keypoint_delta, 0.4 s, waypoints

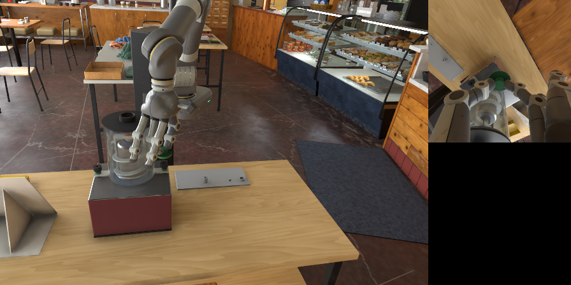R -124 441 799, 0 100 -3, -46 -3 -89, 16, tips 0 -21 175, 30 108 171, 0 18 177, -30 96 176. Base. Camera 787, 3 47 88, 100 -6 0

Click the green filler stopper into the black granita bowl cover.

R451414561493500490504501517t500508497i500500500m500487495r500500500 B500500500
